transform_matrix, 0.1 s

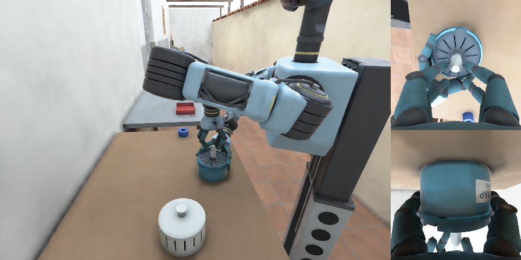R 303 26 58, 7 91 -40, -100 7 0, 111, tips 19 -64 131, 19 63 132, -19 65 130, -19 -67 129. L 315 20 126, -3 -1 -100, 83 55 -3, 27, tips 19 22 131, 19 -22 131, -19 -21 131, -19 21 131. Base. Camera 134 656 525, 33 -83 -45, -93 -37 -1
right matrix: -0.029 -0.997 0.068 0.303 -0.401 0.074 0.913 0.026 -0.915 -0.001 -0.402 0.058; gripper: 0.111; thumb: 0.019 -0.064 0.131; index: 0.019 0.063 0.132; middle: -0.019 0.065 0.130; ring: -0.019 -0.067 0.129
left matrix: -0.552 0.833 -0.027 0.315 0.834 0.552 -0.010 0.020 0.006 -0.028 -1.000 0.126; gripper: 0.027; thumb: 0.019 0.022 0.131; index: 0.019 -0.022 0.131; middle: -0.019 -0.021 0.131; ring: -0.019 0.021 0.131
base: 0.000 0.000 0.000

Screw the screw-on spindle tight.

right matrix: -0.027 -0.997 0.069 0.303 -0.406 0.074 0.911 0.027 -0.913 -0.004 -0.407 0.058; gripper: 0.096; thumb: 0.019 -0.033 0.136; index: 0.019 0.018 0.135; middle: -0.019 0.038 0.136; ring: -0.019 -0.043 0.134
left matrix: -0.541 0.840 -0.028 0.315 0.841 0.541 -0.010 0.020 0.007 -0.029 -1.000 0.125; gripper: 0.017; thumb: 0.019 0.017 0.131; index: 0.019 -0.017 0.131; middle: -0.019 -0.016 0.131; ring: -0.019 0.016 0.131
